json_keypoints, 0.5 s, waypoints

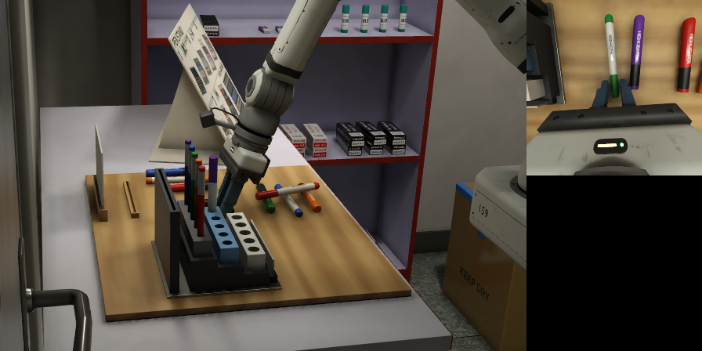R 545 -287 27, 35 1 -94, 4 -100 0, 21. Base. Camera 865 1089 630, -26 -90 -36, -97 26 4
{"arm": {"points": [503.5, -288.9, 139.3, 544.3, -267.1, 26.7, 545.7, -307.8, 26.7]}, "base": [0.0, 0.0, 0.000]}

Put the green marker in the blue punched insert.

{"arm": {"points": [502.4, -287.8, 150.6, 544.5, -277.3, 38.3, 545.6, -297.2, 38.6]}, "base": [-0.1, 0.0, 0.000]}
